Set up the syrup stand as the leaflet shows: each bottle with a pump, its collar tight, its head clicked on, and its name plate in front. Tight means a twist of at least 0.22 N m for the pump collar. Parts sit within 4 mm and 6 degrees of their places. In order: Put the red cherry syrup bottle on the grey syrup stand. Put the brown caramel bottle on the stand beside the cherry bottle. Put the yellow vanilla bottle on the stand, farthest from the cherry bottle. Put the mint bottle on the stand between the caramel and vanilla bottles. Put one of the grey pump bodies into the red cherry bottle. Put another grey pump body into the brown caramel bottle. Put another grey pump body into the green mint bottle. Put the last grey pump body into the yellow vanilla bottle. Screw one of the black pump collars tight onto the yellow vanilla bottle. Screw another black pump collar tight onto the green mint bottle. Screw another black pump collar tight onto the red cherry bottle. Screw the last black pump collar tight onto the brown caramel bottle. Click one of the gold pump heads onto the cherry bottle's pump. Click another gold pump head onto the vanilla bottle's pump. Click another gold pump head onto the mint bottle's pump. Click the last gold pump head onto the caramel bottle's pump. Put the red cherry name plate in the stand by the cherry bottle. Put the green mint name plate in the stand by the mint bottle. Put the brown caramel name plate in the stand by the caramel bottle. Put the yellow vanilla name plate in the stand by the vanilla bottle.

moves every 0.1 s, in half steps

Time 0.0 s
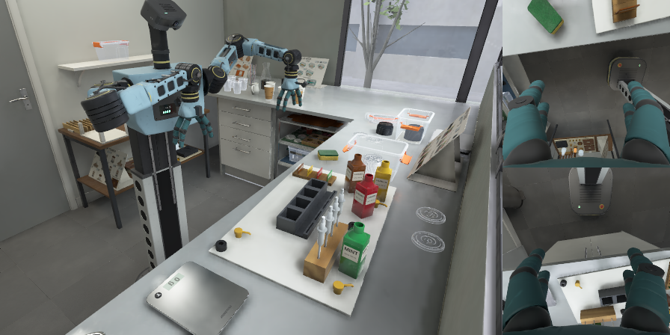C527 R447602508500600500569500573112t519434631i519566631m481566631r481434631e403559447 L544602615500600500431500427112t519566631i519434631m481434631r481566631e479538654

R496500499 L496498499
L496498499 B503500496
B512500486
R499500498 B523501473
B533501460
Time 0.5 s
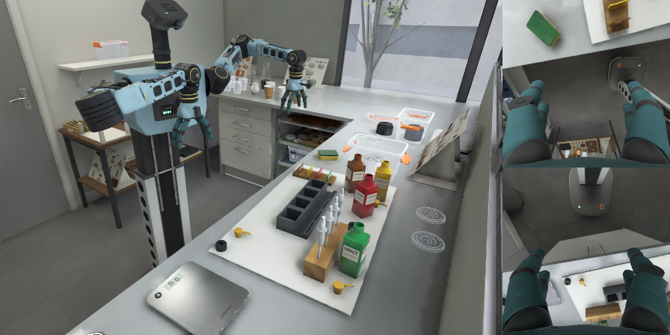C527 R447601502500600500573500569112t519434631i519566631m481566631r481434631e401559444 L551601603500600499427500431112t519566631i519434631m481434631r481566631e486538647

B542500450
B548499443
B552499439
B552499438
B549499440
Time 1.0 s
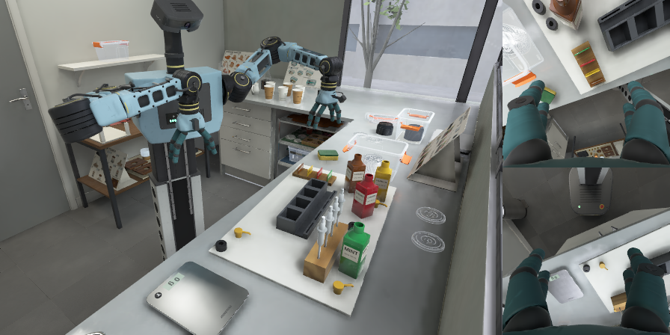C527 R452602472500600500586500551112t519434631i519566631m481566631r481434631e393560428 L575602547499600500414500449112t519566631i519434631m481434631r481566631e520538608

R495498505 B544500447
B537500456
B528500467
B516500480
B506501492
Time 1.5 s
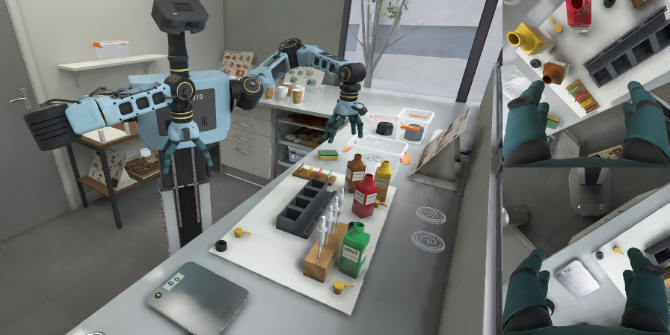C527 R450602456500600501592500539112t519434631i519566631m481566631r481434631e386559418 L582602514500600501408500461112t519566631i519434631m481434631r481566631e537538578

hold
hold
hold
hold
hold
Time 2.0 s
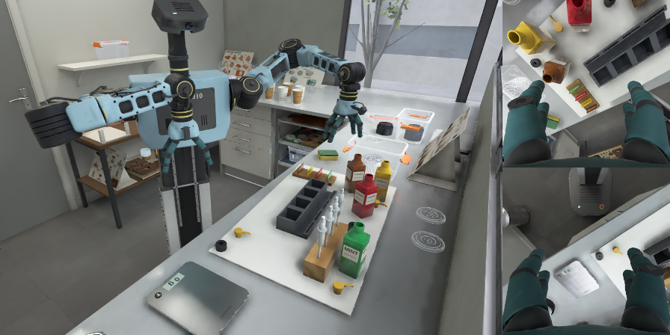C527 R450601457500600500592500539112t519434631i519566631m481566631r481434631e386559418 L582602516500600500408500461112t519566631i519434631m481434631r481566631e538538578

hold
hold
hold
hold
hold
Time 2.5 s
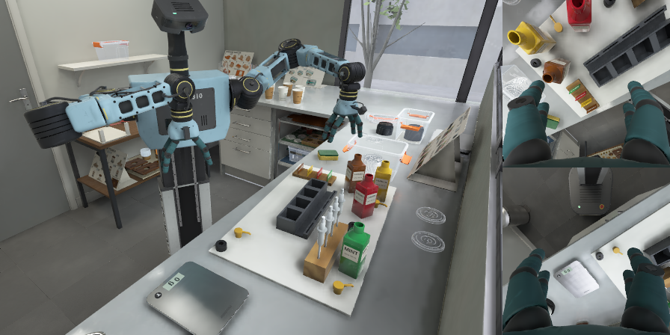C527 R450601457500600500592500539112t519434631i519566631m481566631r481434631e386559418 L582602516500600500408500461112t519566631i519434631m481434631r481566631e538538578

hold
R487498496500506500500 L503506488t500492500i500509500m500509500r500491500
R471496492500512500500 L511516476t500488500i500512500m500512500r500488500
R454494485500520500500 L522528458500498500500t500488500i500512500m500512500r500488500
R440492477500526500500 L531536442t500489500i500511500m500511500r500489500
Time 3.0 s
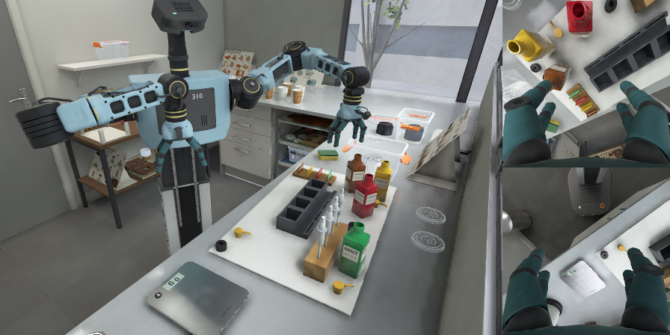C527 R447601455500600500594500533112t519434631i519566631m481566631r481434631e381560418 L584604512499600500408499461095t519555631i519444631m481444631r481556631e542540575

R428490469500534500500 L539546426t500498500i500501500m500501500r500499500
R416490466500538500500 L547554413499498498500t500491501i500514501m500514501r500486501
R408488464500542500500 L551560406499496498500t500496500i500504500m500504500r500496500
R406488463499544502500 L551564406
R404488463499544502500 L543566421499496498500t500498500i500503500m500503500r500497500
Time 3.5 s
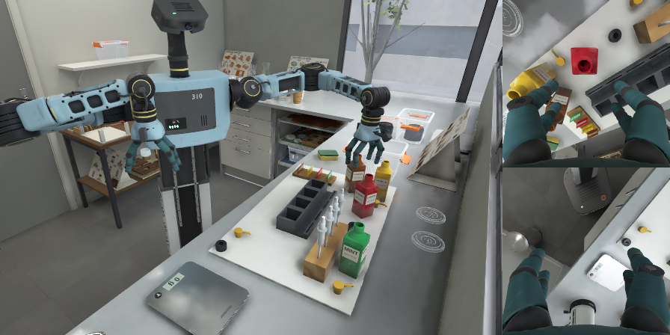C527 R429599447501600500600499505112t519434631i519566631m481566631r481434631e357561424 L595616493499600500409499459077t519546632i519453632m481453632r481546632e557558559

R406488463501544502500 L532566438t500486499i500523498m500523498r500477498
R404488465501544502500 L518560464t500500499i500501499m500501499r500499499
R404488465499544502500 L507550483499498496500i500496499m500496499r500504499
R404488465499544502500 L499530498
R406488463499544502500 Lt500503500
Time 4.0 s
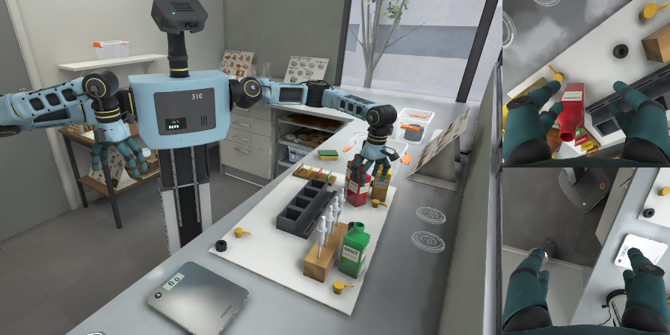C527 R406596438501600500595499468112t519434631i519566631m481566631r481434631e334563441 L600629484499600500410499457074t519546631i519456631m481456631r481544631e561572550

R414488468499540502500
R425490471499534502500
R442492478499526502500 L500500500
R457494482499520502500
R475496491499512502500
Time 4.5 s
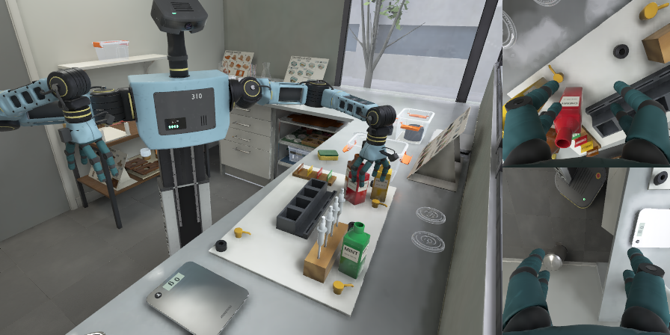C527 R393594432501600500585500447112t519434631i519566631m481566631r481434631e324564456 L600630484500600500410500457076t519546631i519454631m481454631r481546631e561572550

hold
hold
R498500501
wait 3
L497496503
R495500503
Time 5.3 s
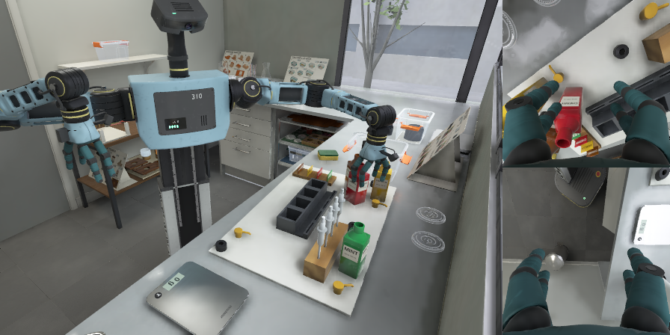C527 R392594432500600500584500446112t519434631i519566631m481566631r481434631e324564457 L600629484500600500410500457076t519546631i519454631m481454631r481546631e561572550

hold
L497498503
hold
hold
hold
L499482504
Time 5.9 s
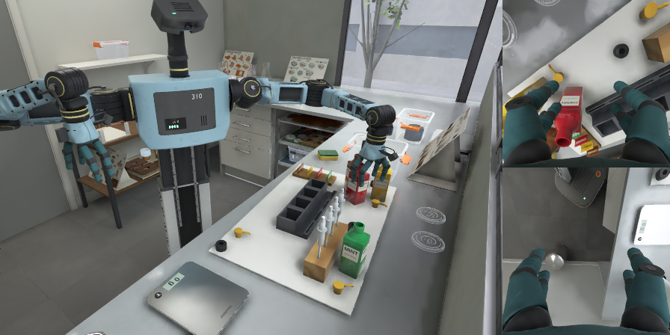C527 R392594432500600500584500446112t519434631i519566631m481566631r481434631e324564457 L600629484500600500410500457076t519546631i519454631m481454631r481546631e561572551

L497464510
L498448529
L498448553
L498462582
L499482599e463400558
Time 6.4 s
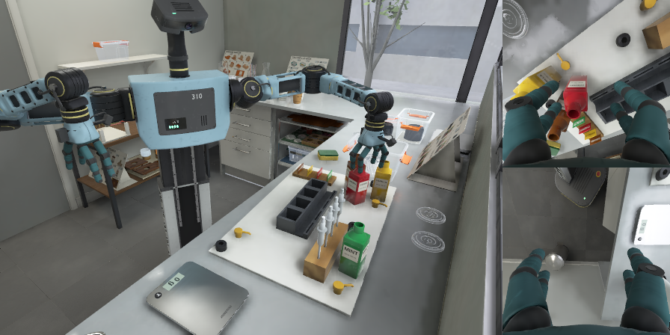C527 R392594432500600500584500446112t519434631i519566631m481566631r481434631e324564457 L600620495501600500410500457076t519546631i519454631m481454631r481546631e558560557

L499512593
L499538572
R500498500 L499550541
L499548518
L500530506
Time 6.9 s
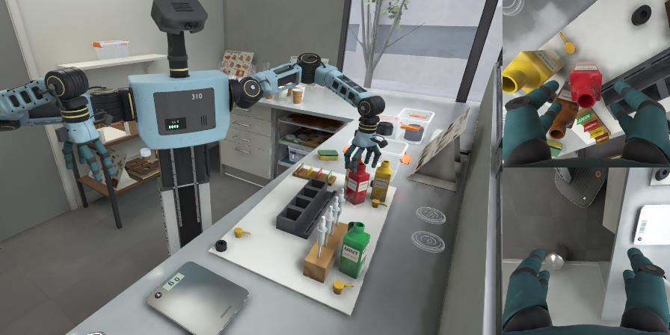C527 R392594432500600500584500446112t519434631i519566631m481566631r481434631e324564457 L600628506500600500410500457076t519546631i519454631m481454631r481546631e554550563

hold
L498502501
hold
hold
L498520501500498500500t500494500i500505500m500505500r500495500
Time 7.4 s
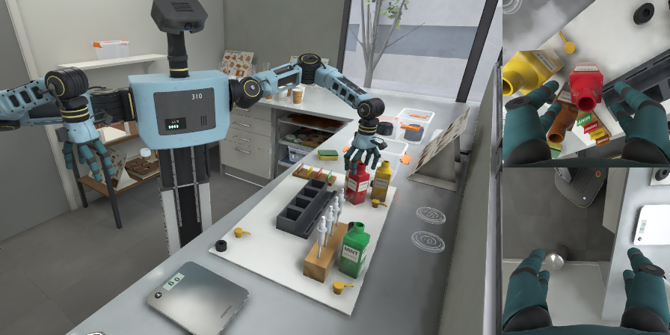C527 R392594432500600500584500446112t519434631i519566631m481566631r481434631e324564457 L600629506500600500410500457076t519546631i519454631m481454631r481546631e554551563

L498540501
L498554501500498500500i500505500m500505500r500495500
L498552501t500493500i500511500m500511500r500489500
L497536503t500499500i500501500m500501500r500499500
Li500501500m500501500r500500501
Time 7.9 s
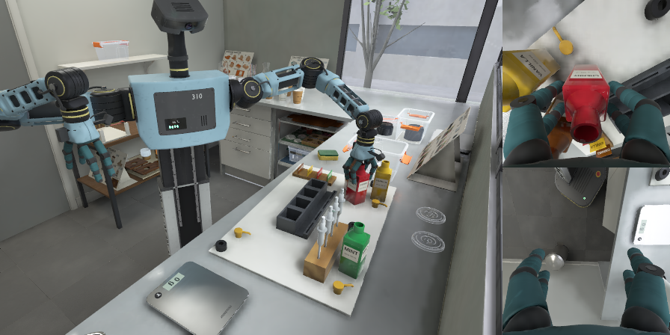C527 R392594432500600500584500446112t519434631i519566631m481566631r481434631e324564457 L600640506500600500410500456059t519538631i519462631m481462631r481538631e556554561

Li500497500m500497500r500503500
Lt500494500i500507500m500507500r500493500
Lt500488500i500512500m500512500r500489499
Lr500488500
Lt500494499i500511498m500511498r500490498
Lt500483495i500529491m500528491r500473492
Lt500471490i500544481m500544481r500457482
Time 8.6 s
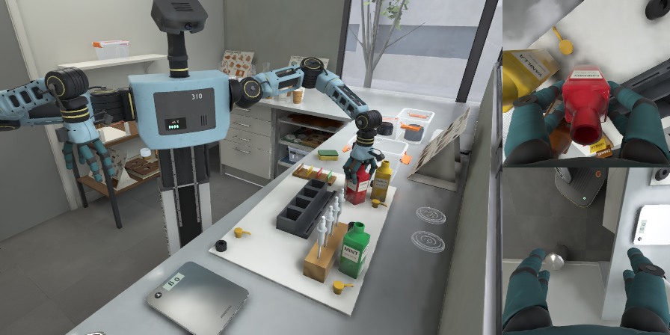C527 R392594432500600500584500446112t519434631i519566631m481566631r481434631e324564457 L600640506500600500410500456048t519532630i519468631m481468631r481532631e556554561

Lt500469488i500546478m500546478r500454478
Lt500470489m500545479r500455479
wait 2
L496474499500506500500
L490450497500516500500
L468426487500534500500
L439418479500552500500
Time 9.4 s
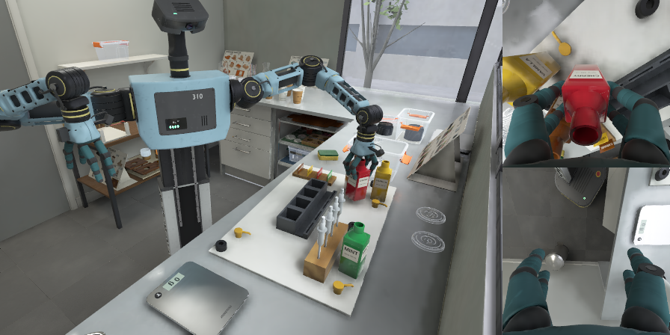C527 R392594432500600500584500446112t519434631i519566631m481566631r481434631e324564457 L598634505500600500406500465048t519532630i519467631m481468631r481532631e554552563

L401430468500566500500
L375448471500572500500
L367464509500578500500
L377468553499580502500
L399474588499574502500
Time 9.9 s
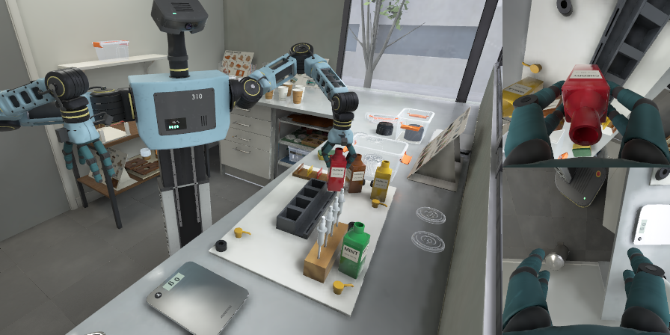C527 R392594432500600500584500446112t519434631i519566631m481566631r481434631e324564457 L574622504502600500402502520048t519532630i519467631m481468631r481532631e545540570

L421484598501562504500
L448510575501546504500
L474530542501530502500
L491530516501516502500
hold
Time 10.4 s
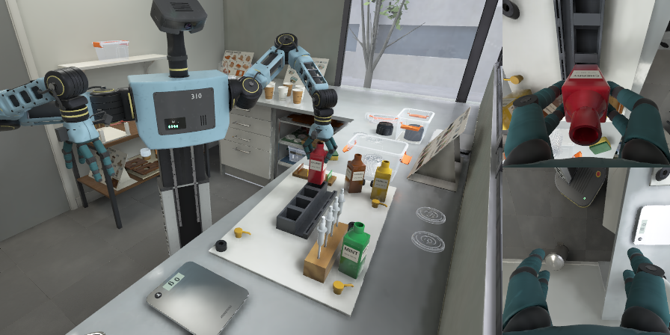C527 R392594432500600500584500446112t519434631i519566631m481566631r481434631e324564457 L563625518501600500414501551048t519532630i519467631m481468631r481532631e533534579

hold
L496496501
hold
L496498501
L498504501
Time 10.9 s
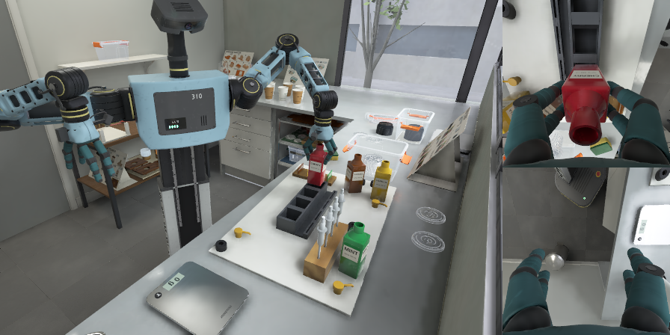C527 R392594432500600500584500446112t519434631i519566631m481566631r481434631e324564457 L563626518500600500414500552048t519532630i519467631m481468631r481532631e534534579

L499512502
L499518502
L499522502
L498528501
L498534501e518516495
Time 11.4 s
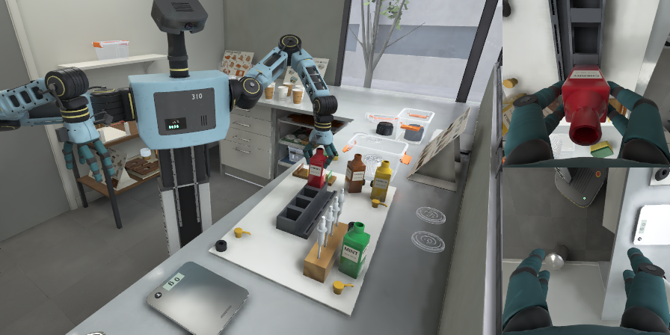C527 R392594432500600500584500446112t519434631i519566631m481566631r481434631e324564457 L563631518500600500414500552048t519532630i519467631m481468631r481532631e536535577

L498538501
L498538501
L498526501
hold
hold
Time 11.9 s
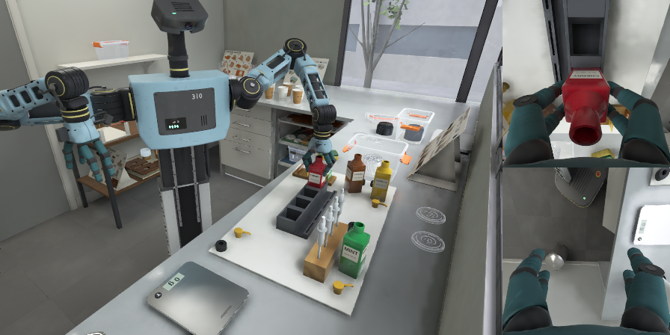C527 R392594432500600500584500446112t519434631i519566631m481566631r481434631e324564457 L563638518500600500414500552048t519532630i519467631m481468631r481532631e540538576

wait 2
Lt500477493i500536486m500536486r500465487
L498496501t500492499i500513498m500513498r500487498
Lt500501500i500499500m500499500r500501500
L498492501t500503500i500497500m500497500r500503500
L499476502t500505500i500495500m500495500r500505500
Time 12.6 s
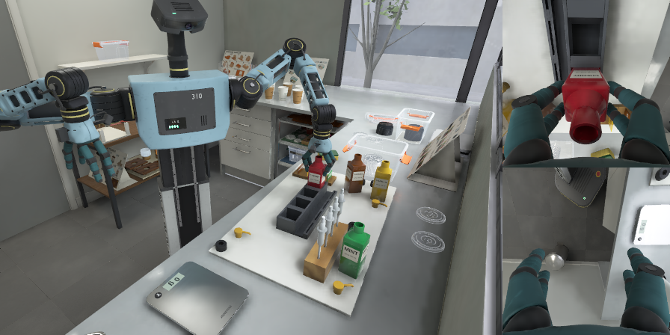C527 R392594432500600500584500446112t519434631i519566631m481566631r481434631e324564457 L563637518500600500414500552054t519534630i519464631m481465631r481535631e540538576

L499456502t500511500i500489500m500489500r500512500
L498436501i500491500r500510500
L499420502500496500500i500494500m500494500r500507500
L511402505500484500500t500502501r500502500
L529392508500468500500t500502501i500498500m500498500r500502500
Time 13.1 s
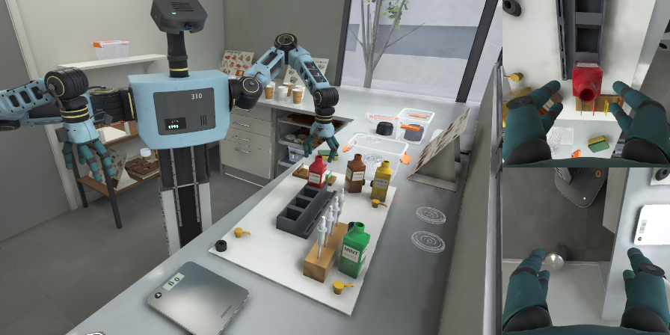C527 R392594432500600500584500446112t519434631i519566631m481566631r481434631e324564457 L564620518501600500412500547072t519545631i519456631m481456631r481544631e533534580

L564408516500458500500i500498500
L596436521500452500500t500501500
L622474526499454502500
L631504528500456500500
L631528528500458500500
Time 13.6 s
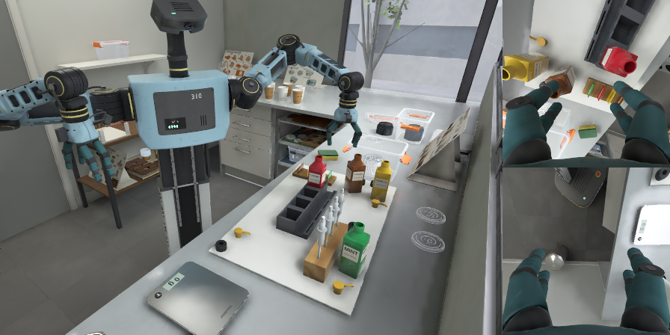C527 R392594432500600500584500446112t519434631i519566631m481566631r481434631e324564457 L587611523499600500401499514075t519546631i519454631m481454631r481545631e536535577

L619546527501460498500
L590566521501462496500
L556578516501468496500
L526574509501478496500
L509560505501488496500
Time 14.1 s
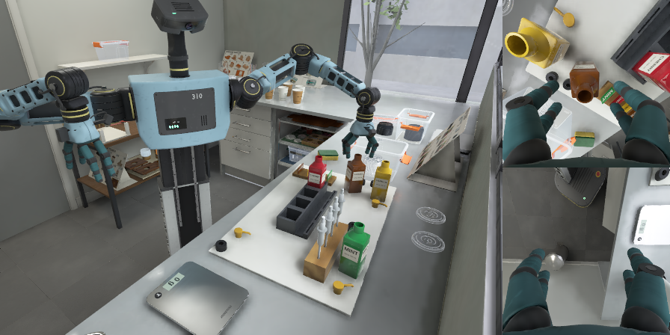C527 R392594432500600500584500446112t519434631i519566631m481566631r481434631e324564457 L603626527499600500400499490075t519546631i519454631m481454631r481545631e546543571

L499536502
L498516501
hold
hold
hold
L498522501t500495500i500505500m500505500r500495500
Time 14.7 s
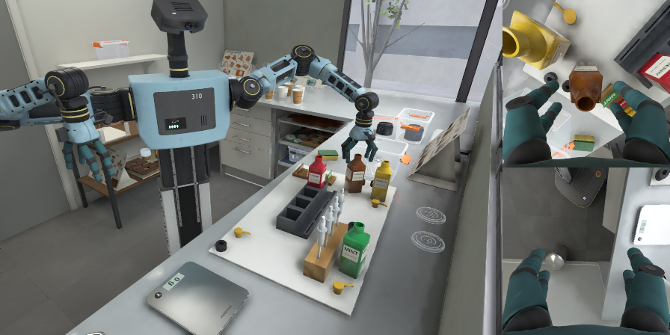C527 R392594432500600500584500446112t519434631i519566631m481566631r481434631e324564457 L603629527500600500401500489075t519546631i519454631m481454631r481545631e548544570

L499542502500498500500
L499556502t500495500
L499554502t500497500i500505500m500505500r500495500
L499536502t500490499i500515499m500514499r500485499
L498516501t500496500i500505500m500505500r500495500
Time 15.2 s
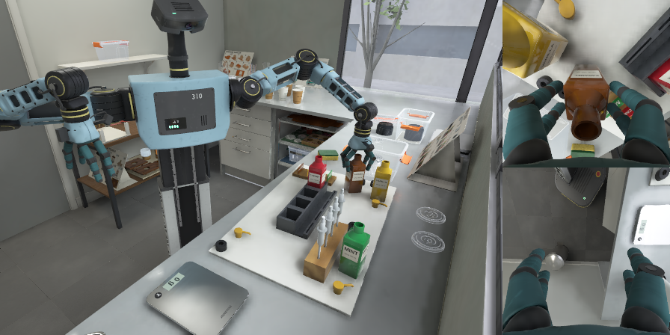C527 R392594432500600500584500446112t519434631i519566631m481566631r481434631e324564457 L604640527500600500401500488060t519539631i519462631m481462631r481538631e550548568

Lt500502500i500498500m500498500r500502500
Lt500499500i500502500m500501500r500498500
Lt500486498i500521496m500521496r500479496
Lt500472493i500540487m500540487r500460487
Lt500467488i500548477m500548477r500452477
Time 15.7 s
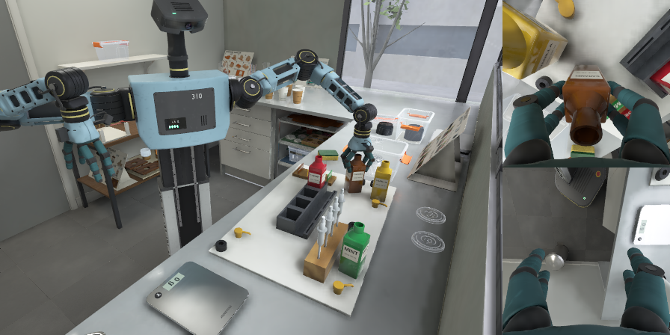C527 R392594432500600500584500446112t519434631i519566631m481566631r481434631e324564457 L604640527500600500401500488048t519533630i519468631m481468631r481532631e550548568

Lt500469489
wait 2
L497476497500502500500
L495456488500506500500
L487450457500514500500
L476456421498520499500
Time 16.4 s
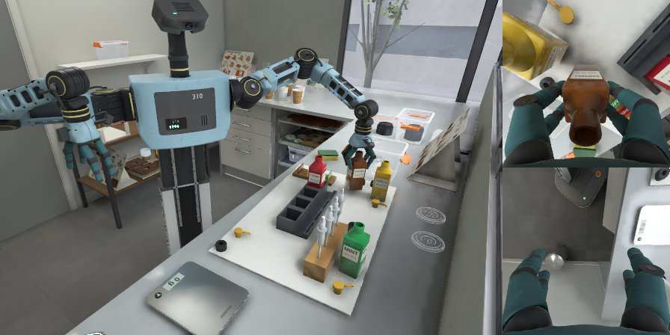C527 R392594432500600500584500446112t519434631i519566631m481566631r481434631e324564457 L604636525500600500400500490048t519532630i519468631m481468631r481532631e550546568

L466464385498526499500
L460468368500530500500
L442468367500534500500
L423466383500536500500
L393464422498540499500e505514495
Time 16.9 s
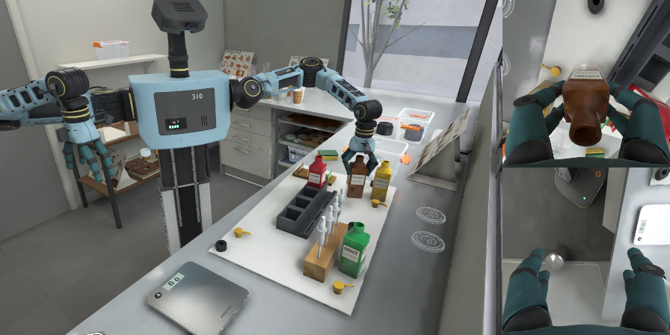C527 R392594432500600500584500446112t519434631i519566631m481566631r481434631e324564457 L595629499500600501401500513048t519532630i519468631m481468631r481532631e556554561

L370462466498540499500e487480517
L356464510498538501500e466448540
L354468538499534502500e453436549
L366476550499530504500e446438551
L385488549501526504500e452456545
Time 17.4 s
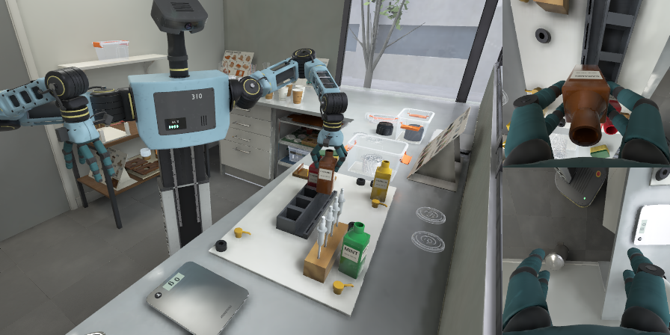C527 R392594432500600500584500446112t519434631i519566631m481566631r481434631e324564457 L563621496502600500410502543048t519532630i519468631m481468631r481532631e549545569

L422512534501520504500e472478525
L457530519501512502500e492492506
L483528510
L495514505499502502500
hold
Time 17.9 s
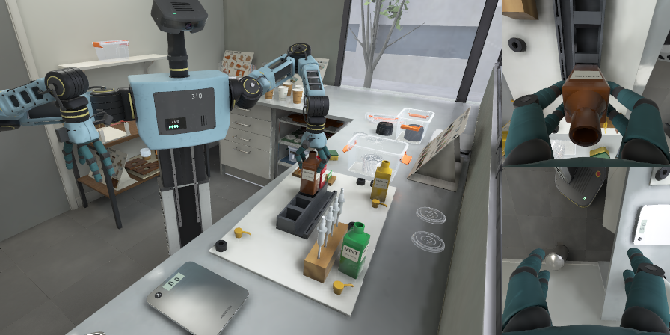C527 R392594432500600500584500446112t519434631i519566631m481566631r481434631e324564457 L553626501501600500414501551048t519532630i519468631m481468631r481532631e546542571

hold
hold
L497504503
L498514501
L498520501
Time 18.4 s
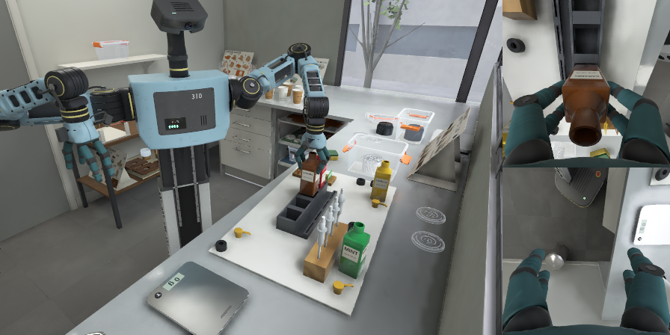C527 R392594432500600500584500446112t519434631i519566631m481566631r481434631e324564457 L553627501500600500414500551048t519532630i519468631m481468631r481532631e546542571

L498520501
L498526501
L498534501
L497540503
L498538501
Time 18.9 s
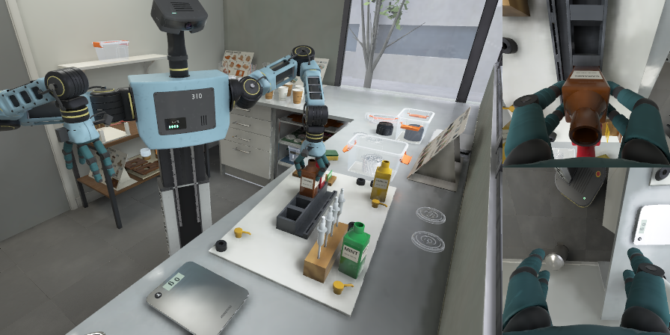C527 R392594432500600500584500446112t519434631i519566631m481566631r481434631e324564457 L553634501500600500414500551048t519532630i519468631m481468631r481532631e549545569

L498524501
hold
L497498503
hold
hold
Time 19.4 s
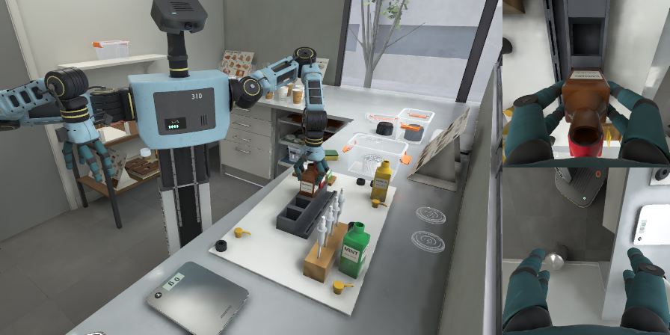C527 R392594432500600500584500446112t519434631i519566631m481566631r481434631e324564457 L553638501501600500414501551048t519532630i519468631m481468631r481532631e550546568

Lt500477494i500538486m500537486r500463486
Lt500492499i500514498m500514498r500487498
L499496502t500501500i500499500m500499500r500501500
L499492502t500503500i500497500m500497500r500503500
L499476502t500505500i500495500m500495500r500505500
L498454501499498502500t500511501i500489500m500489500r500511500
L497430503500496500500t500511501i500491500m500491500r500511500
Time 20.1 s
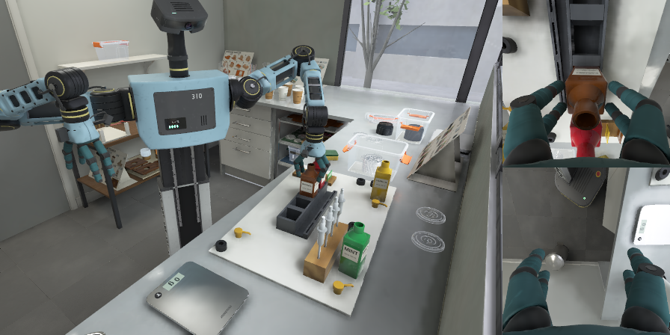C527 R392594432500600500584500446112t519434631i519566631m481566631r481434631e324564457 L553633501500600500414500551065t519541631i519460631m481460631r481540631e548544569

L501414502500488500500t500506500r500507500
L517396505500466500500t500501500m500498500
L537388508499440502500t500501500i500497500m500497500r500502500
L573406512501422502500m500498500
L607436517501416502500
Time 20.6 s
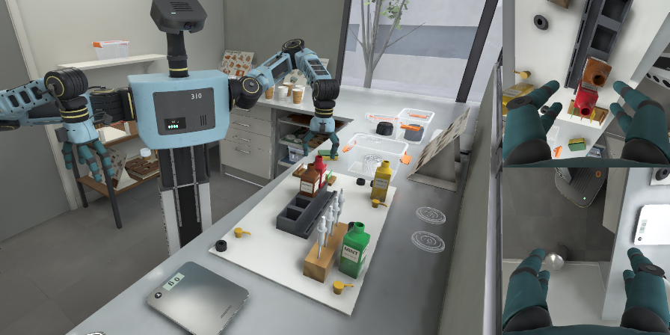C527 R391594432500600500584500446112t519434631i519566631m481566631r481434631e324564457 L562611502500600500401500516075t519546631i519454631m481455631r481545631e542539574

L631472520500420500500
L643498523500426500500
L647510522501430498500
L647514524501430498500
L645516524501432496500
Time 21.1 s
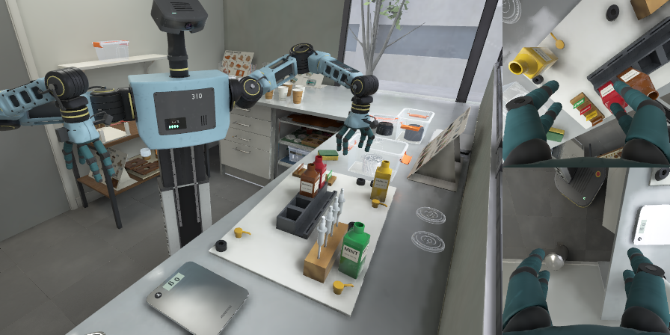C527 R392594432500600500584500446112t519434631i519566631m481566631r481434631e324564457 L590610506498600499406498465076t519546631i519454631m481454631r481546631e548542568

L643516523501432496500
L641522523501430496500e552582448
L633534521501428496500
L602560520503430497500
L566582516502436499500
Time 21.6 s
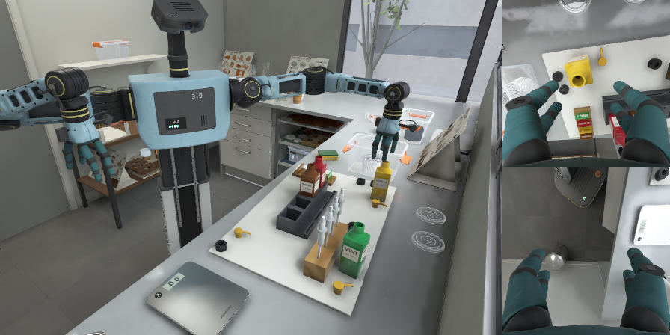C527 R392594432500600500584500446112t519434631i519566631m481566631r481434631e324564457 L622618511498600499441498419076t519546631i519454631m481454631r481546631e559561556

L533580509503456497500
L511566505501474496500
L501540502
hold
hold
